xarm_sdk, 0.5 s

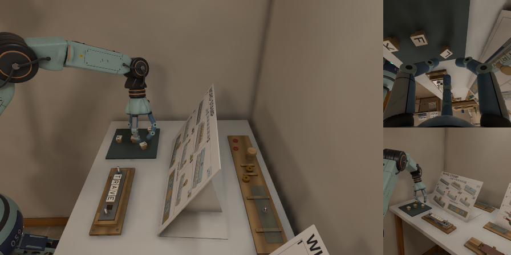R 486 177 72, -2 -35 -94, 67 -70 24, 38, tips 0 -27 147, 24 14 147, -23 13 147. Base. Camera 547 -558 618, 14 81 -58, 99 -17 1
arm.set_servo_cartesian([485.5, 177.4, 71.6, 165.4, 14.4, 40.4])
arm.set_gripper_position(228)
arm.move_thumb(0.0, -27.1, 146.8)
arm.move_index(23.5, 13.9, 146.8)
arm.move_middle(-23.3, 13.3, 146.6)
base.move(0.0, 0.0, 0.0)

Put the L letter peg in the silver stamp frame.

arm.set_servo_cartesian([489.1, 177.4, 73.2, 160.1, 27.1, 77.6])
arm.set_gripper_position(230)
arm.move_index(23.7, 13.8, 146.7)
arm.move_middle(-23.9, 13.1, 146.5)
